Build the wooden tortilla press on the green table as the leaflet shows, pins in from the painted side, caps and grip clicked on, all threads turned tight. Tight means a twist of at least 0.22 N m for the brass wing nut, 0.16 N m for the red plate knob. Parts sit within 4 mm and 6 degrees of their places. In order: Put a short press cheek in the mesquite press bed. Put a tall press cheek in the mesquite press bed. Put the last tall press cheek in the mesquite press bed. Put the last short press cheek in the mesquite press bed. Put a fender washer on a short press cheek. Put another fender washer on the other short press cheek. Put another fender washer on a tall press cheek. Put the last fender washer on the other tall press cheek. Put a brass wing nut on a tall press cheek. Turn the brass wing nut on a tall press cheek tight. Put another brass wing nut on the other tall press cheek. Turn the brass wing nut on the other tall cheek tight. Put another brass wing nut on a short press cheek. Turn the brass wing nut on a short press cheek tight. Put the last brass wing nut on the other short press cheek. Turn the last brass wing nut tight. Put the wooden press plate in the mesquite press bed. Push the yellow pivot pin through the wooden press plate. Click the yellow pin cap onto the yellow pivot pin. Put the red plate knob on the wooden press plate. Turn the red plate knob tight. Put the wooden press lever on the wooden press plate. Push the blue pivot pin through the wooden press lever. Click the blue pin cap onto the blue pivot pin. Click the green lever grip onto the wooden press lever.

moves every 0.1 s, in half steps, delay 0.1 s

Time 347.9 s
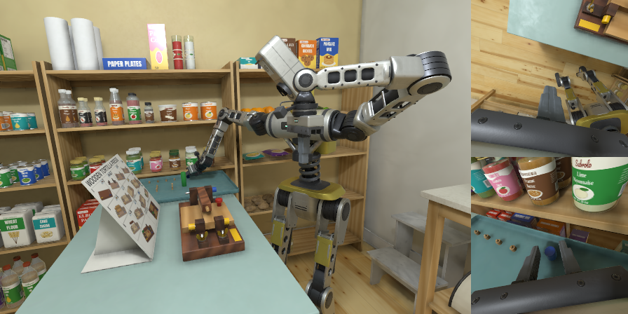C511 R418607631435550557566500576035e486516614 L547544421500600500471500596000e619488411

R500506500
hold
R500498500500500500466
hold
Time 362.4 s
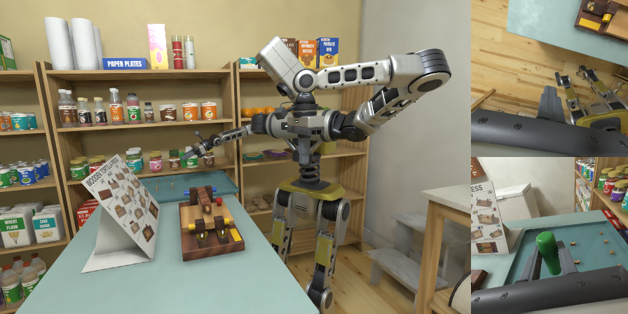C511 R424568577416539462457498590028e535535627 L548544421500600500471500596000e619487412

R533502409512474477500
R535508409514472477500
R535506409514472479500
R535506407516472479500
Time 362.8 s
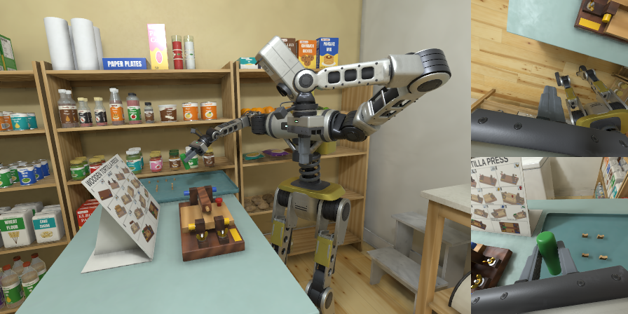C511 R431569558433557452440498580028e524522628 L547544421500600500471500596000e619487412

R535506407518472482500
R537506409518472482500
R537504409518474482500e412508471
R537504407520472484500
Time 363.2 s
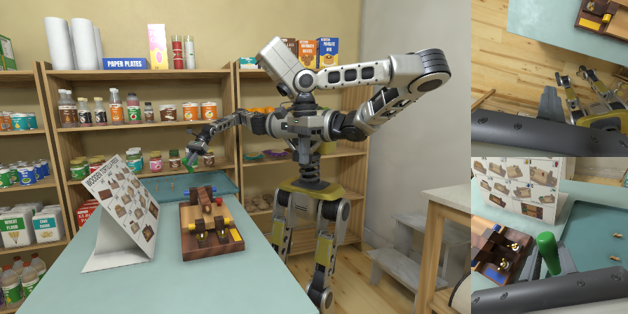C511 R438570538453572448425498566028e509518625 L547544421500600500471500596000e619487412

R537504407519472486500
R537504407521472486500
R538502405521472488500
R538504403523474488500
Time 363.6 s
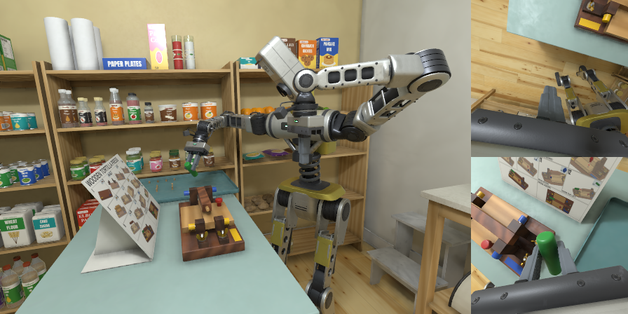C511 R446571518472583453413498549028e487521615 L547544421500600500471500596000e619487412

R538504405523474490500
R538502403523474490500e411518383
R538502403525472492500e424510372
R536502401525472494500e438502359 L500500500
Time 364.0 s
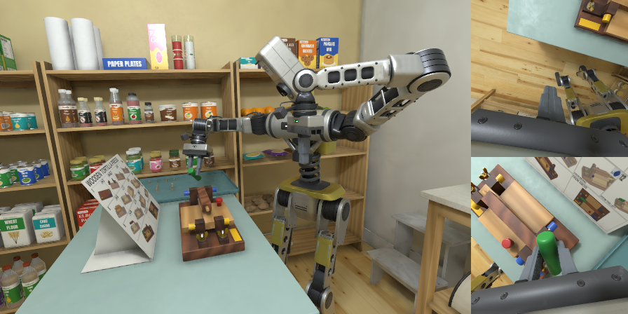C511 R454572498487592464405498530028e466527593 L547544421500600500471500596000e619487412

R538502401527474495500e452498355
R538500401526476497500
R538500401526474499500
R536502401526474499500
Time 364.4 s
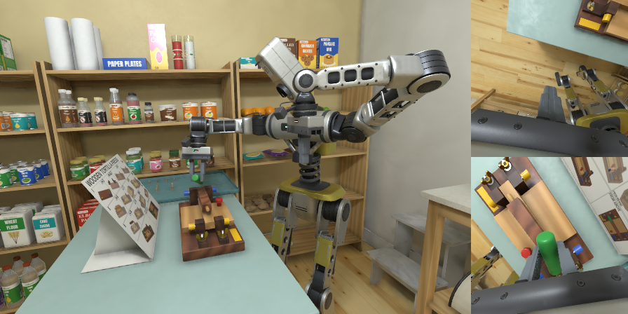C511 R462572477496598482401498511028e456526562 L547544421500600500471500596000e619487412

R536502401526476499500
R536500401528478501500
R534500403528478503500
R532502405526478503500
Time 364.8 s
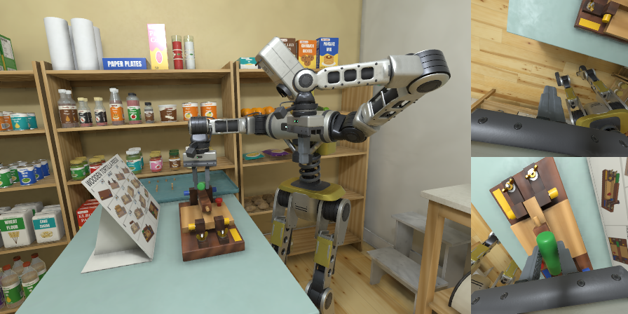C511 R469572456498600502400498493028e459524530 L547544421500600500471500596000e619487413

R531506411524480502500
R528518422522484504500
R521532434518486504500
R515548453512490501500
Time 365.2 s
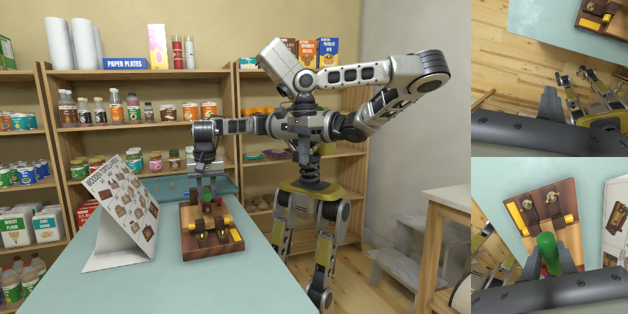C511 R476575438495598520402500479028e476523502 L547544421500600500471500596000e619487413

R509560471508494501500
R502562484504496502500
R501558492
R498540498
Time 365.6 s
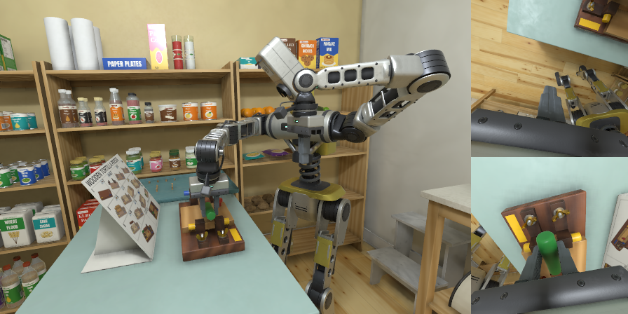C511 R477587432494596525403500475028e492528490 L547544421500600500471500596000e619487413

hold
R500502500
hold
hold
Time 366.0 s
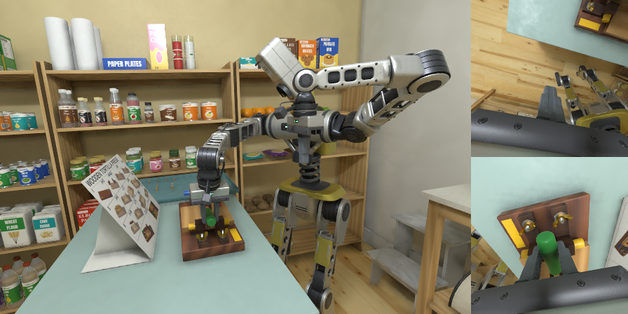C511 R477590432493597525403500475028e492531489 L547544421500600500471500596000e619487413

hold
R500498504
R499496508500500498500
R499498512
R499500512
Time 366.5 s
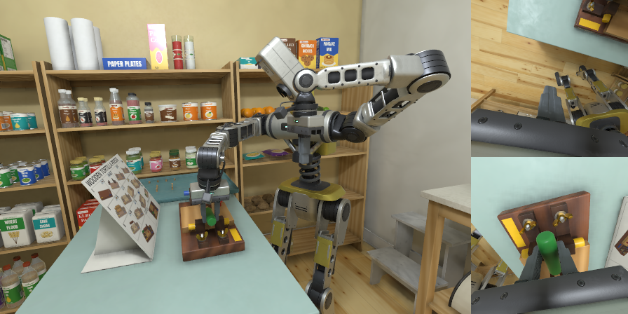C511 R477590433494597525403500475028e491531490 L547544421500600500471500596000e619487412

R497500510
R497500510
R497500512
R497500512
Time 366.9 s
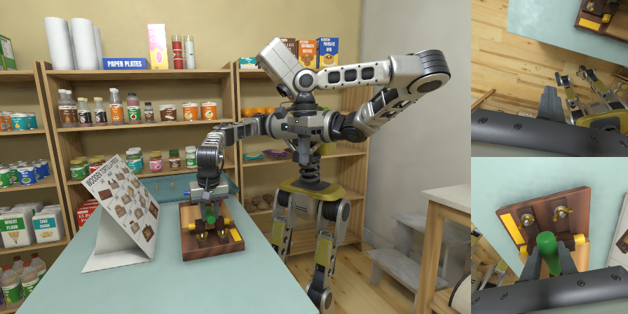C511 R477590435494597525403501475028e487531493 L547544421500600500471500596000e619487412

R497500512
R497500510
R497500510
R497500510
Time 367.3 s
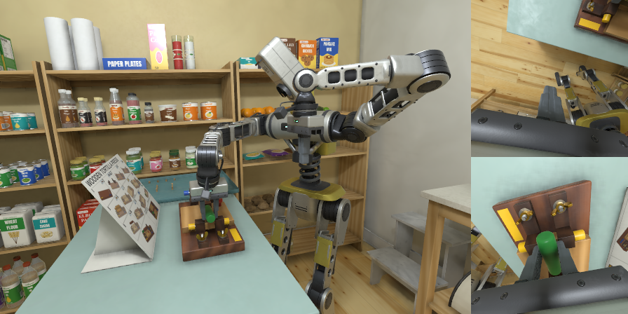C511 R476590438494597525403501475028e483531496 L547544421500600500471500596000e619487412

R497500512
hold
R500500504
hold
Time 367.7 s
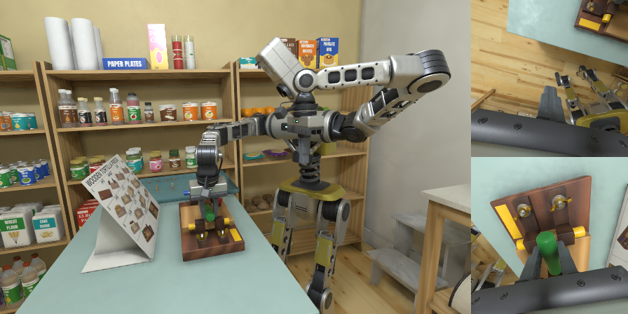C511 R476590439494597525403501475028e481531498 L547544421500600500471500596000e619487412

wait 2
R497500508
R495500512
R495500514
R495502514
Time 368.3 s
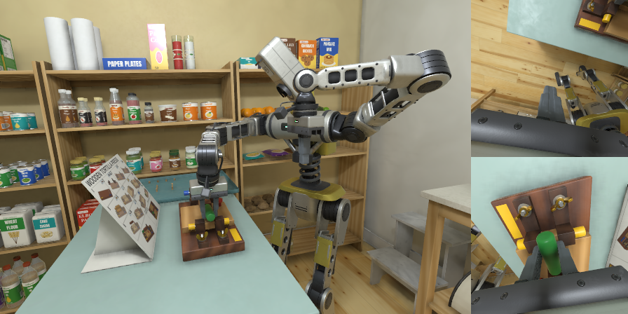C511 R476590439494597524403501474028e480530498 L547544421500600500471500596000e619487412

R494502516
hold
R492502517
hold
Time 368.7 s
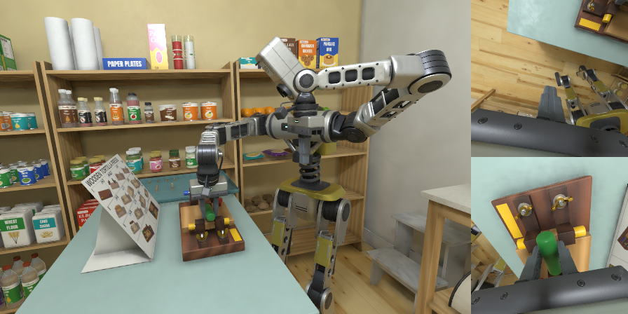C511 R476590440494597523403501474028e479530499 L547544421500600500471500596000e619487412

hold
hold
R492502517
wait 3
R493502511
R495502506
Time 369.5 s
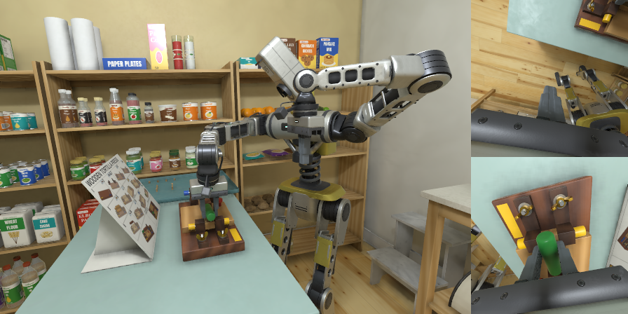C511 R476590440495597523403501474028e479530499 L547544421500600500471500596000e619487412

R498502500
R500502496
R501502494
R503502490
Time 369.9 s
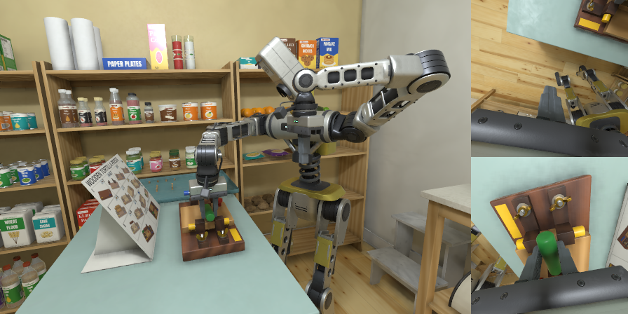C511 R476590439494597525403501475028e481531498 L547544421500600500471500596000e619487413

R503502494
R502502498
hold
hold
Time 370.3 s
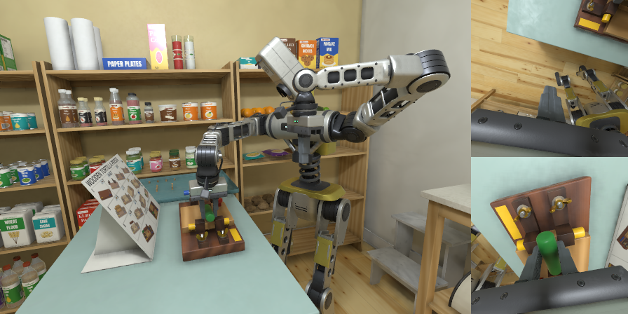C511 R476590439494596526403501475028e482531496 L547544421500600500471500596000e619487413

R500502500
hold
hold
R500502498500500500514
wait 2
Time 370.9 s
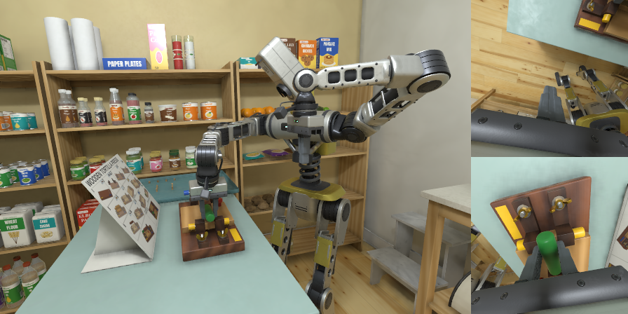C511 R476590439494597526403501475033e482531496 L547544421500600500471500596000e619487412

hold
hold
R498478504
R495446508500502500500
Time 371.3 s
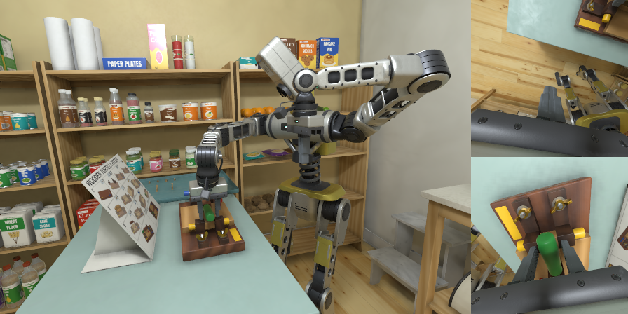C511 R476590439494596526403501475042e482531496 L547544421500600500471500596000e619487412

R481440528498508496500
R460460558499516492540
R442484583501522488540
R437494590503524486540
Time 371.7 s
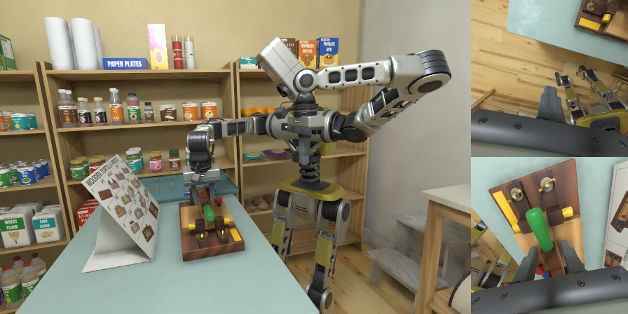C511 R470580447499597525402504483057e475526503 L547544421500600500471500596000e619487412

R439500592503524486518
R442500595503522488500e449492587
R448500599503522488500e455486590
R456498600503524490500e465492593
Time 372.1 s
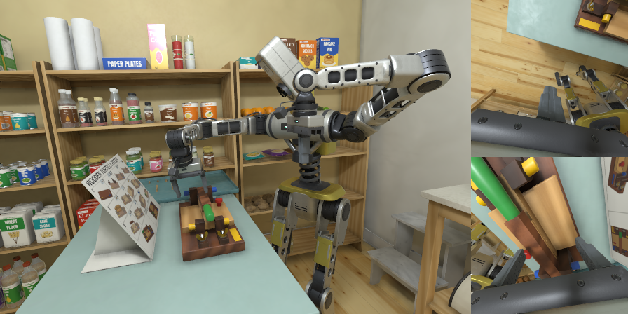C511 R457579467513596526401513500090e462526522 L547544421500600500471500596000e619487412

R462500603505524490500e472502596
R467500605505524490500e479504594
R473500608505524490500e486502601
R479500610505524490500
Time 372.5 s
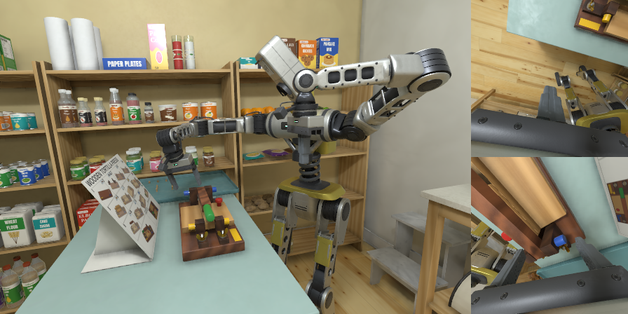C511 R450579490524594525404520518090e456525543 L547544421500600500471500596000e619487412

R485498611505524492500
R491500610505524492500
R495500610505524494500
R501500611507524495500
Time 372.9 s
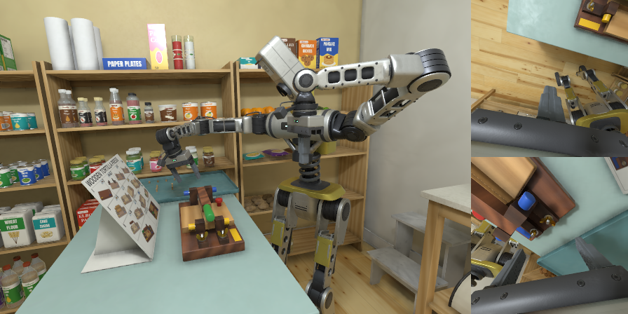C511 R447579513533592522410525535090e456526565 L547544421500600500471500596000e619487412

R507498611507524495500
R513498612507524495500
R517500610506522497500
R523500609506524497500
